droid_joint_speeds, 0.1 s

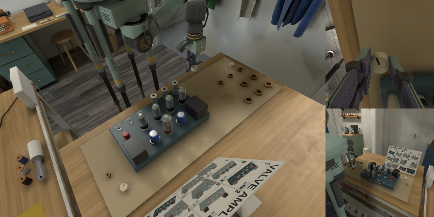R joints -89 110 67 134 60 92 55, 520 79 132, 1 1 -100, 97 -25 0, 26. Torso joints 615. Base. Camera 925 -458 655, -50 38 -77, 71 70 -12

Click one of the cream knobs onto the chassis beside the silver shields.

[0.81, 0.22, -0.25, -0.06, -0.29, 0.09, -2.02, 0.86, -0.011, 0.000, 0.000, 0.00]
